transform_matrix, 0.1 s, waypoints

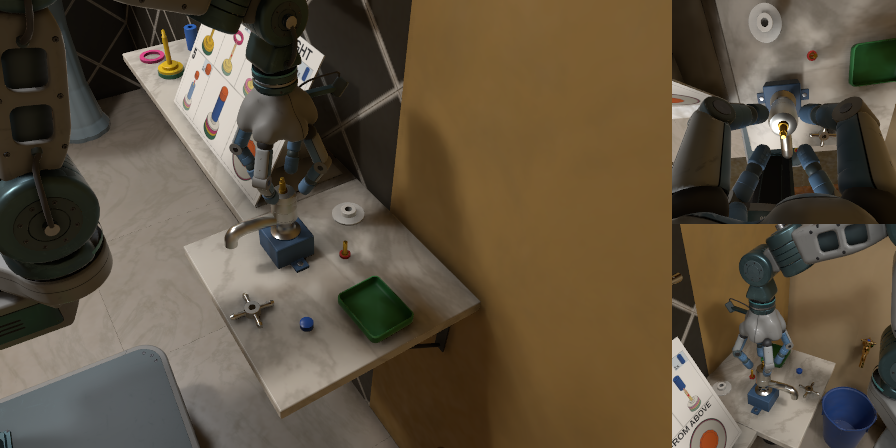R 490 -73 157, -1 -1 -100, -72 -69 1, 54, tips 0 -37 157, 37 0 158, 0 37 158, -37 0 157. Camera 245 -700 705, 34 63 -69, 88 -47 1
matrix: 0.692 -0.722 -0.009 0.490 -0.722 -0.692 -0.008 -0.073 0.000 0.012 -1.000 0.157; gripper: 0.054; thumb: 0.000 -0.037 0.157; index: 0.037 0.000 0.158; middle: 0.000 0.037 0.158; ring: -0.037 0.000 0.157

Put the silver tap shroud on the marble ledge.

matrix: 0.692 -0.722 -0.002 0.490 -0.722 -0.692 -0.004 -0.072 0.002 0.004 -1.000 0.138; gripper: 0.053; index: 0.036 0.000 0.158; middle: 0.000 0.035 0.158; ring: -0.036 0.000 0.157
